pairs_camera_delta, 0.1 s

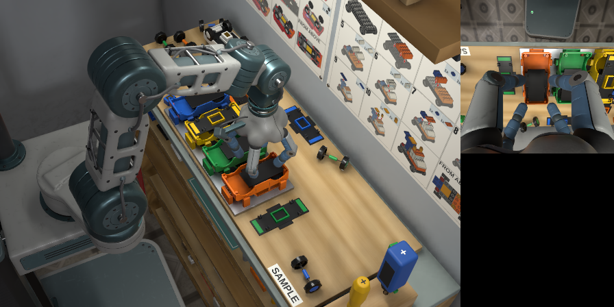R 62 6 1285, -1 61 79, 27 -76 59, 66, tips 0 -43 157, 42 0 157, 0 42 157, -42 0 157. Base. Camera 1135, 0 -63 -78

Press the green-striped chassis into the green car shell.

position x=+30 y=+45 z=-22 rotation rx=+0.0 ry=-0.2 rz=+0.3 grip=+1 thumb thumb_x=+0 thumb_y=+0 thumb_z=+0 index index_x=+0 index_y=+0 index_z=+0 middle middle_x=+0 middle_y=+0 middle_z=+0 ring ring_x=+0 ring_y=+0 ring_z=+0 | base forward=+0 left=+0 turn_left=+0.0
